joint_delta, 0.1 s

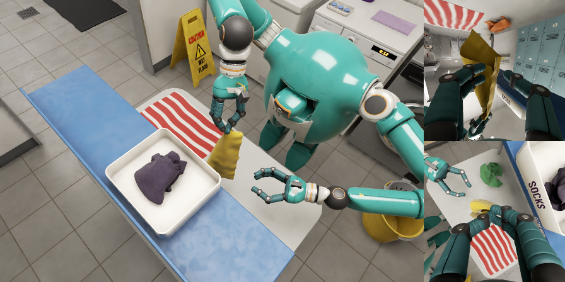R joints 151 51 -106 83 130 -70 79, 511 -16 1244, 32 25 -92, 89 -42 20, 0, tips 0 -5 144, 12 1 145, -12 2 146. L joints 51 82 -51 124 -11 7 -3, 472 107 1023, 46 -87 -18, 88 47 0, 31, tips 0 25 145, 12 -23 147, -12 -23 147. Torso joints 460. Base. Camera 845 239 1809, -41 -37 -83, -70 72 2

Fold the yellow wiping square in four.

R500500500500500500500500t500529480i500478487m500477486 L557463449486493464508501t500501500i500500500m500499500 B500500500
